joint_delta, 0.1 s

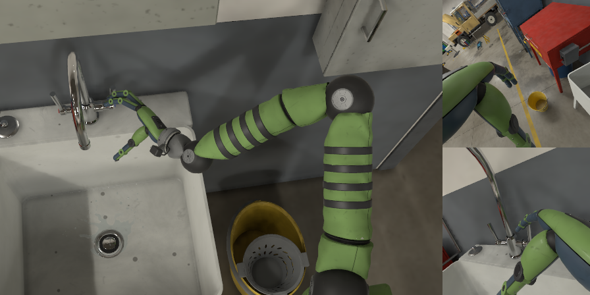R joints -68 -38 -109 124 6 -51 -2, 486 -740 959, 78 -19 -59, 1 -95 32, 118, tips 15 -28 141, 23 111 144, 12 126 141. L joints -52 26 -11 73 -36 67 46, 583 -59 1286, 0 0 -100, -100 0 0, 118, tips 15 27 141, 23 -110 144, 6 -110 144. Torso joints 441. Camera 448 -76 2199, -16 -42 -89, -98 18 9

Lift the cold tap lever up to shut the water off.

R613596589558459613511500t500500500i500500500m496491502 L500498500502500499500500
